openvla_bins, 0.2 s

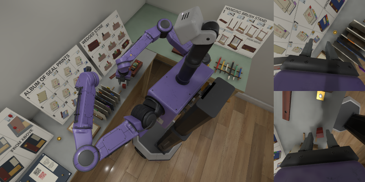R -91 -58 1039, -5 50 87, 99 16 -3, 44. L -320 -5 875, -45 22 86, 87 34 37, 44. Base. Camera 949, 5 -49 -87

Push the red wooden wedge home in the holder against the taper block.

127 131 134 128 128 128 119 128 128 128 128 128 128 119 128 128 128
